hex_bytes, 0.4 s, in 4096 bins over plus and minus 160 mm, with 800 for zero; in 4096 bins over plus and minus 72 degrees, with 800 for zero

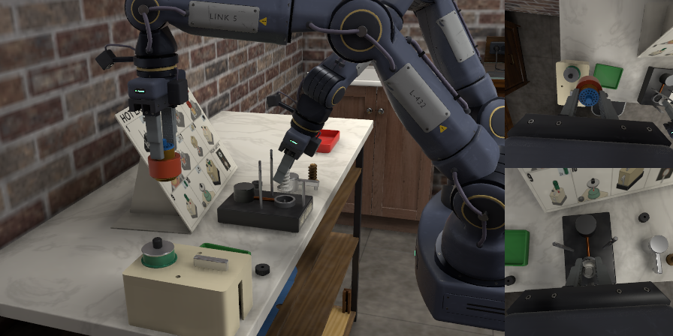R 51 445 1180, -40 91 15, 34 0 94, 22. L -155 283 893, 0 100 0, 34 0 94, 35. Base. Camera 555, -1 34 94, 100 3 0

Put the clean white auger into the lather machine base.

7937EF90A800800800FFF7FC8027FD800800800FF1800800800
